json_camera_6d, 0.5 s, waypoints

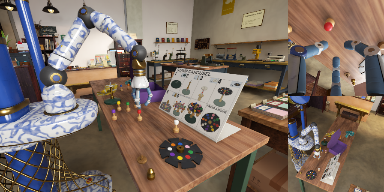R -17 41 687, 3 95 32, 73 20 -65, 38, tips 0 -27 147, 23 14 147, -23 14 146. Base. Camera 1191, -4 -95 -32
{"arm": {"position": [-0.017, 0.041, 0.687], "rotation": [0.684, -0.250, 0.686, 0.729, 0.198, -0.655], "gripper": 0.038, "thumb": [0.000, -0.027, 0.147], "index": [0.023, 0.014, 0.147], "middle": [-0.023, 0.014, 0.146]}, "base": [0.000, 0.000, 0.000]}

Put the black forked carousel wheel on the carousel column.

{"arm": {"position": [0.099, 0.128, 0.539], "rotation": [0.684, -0.252, 0.685, 0.729, 0.191, -0.658], "gripper": 0.038, "thumb": [0.000, -0.027, 0.147], "index": [0.023, 0.014, 0.147], "middle": [-0.023, 0.014, 0.146]}, "base": [0.000, 0.000, 0.000]}
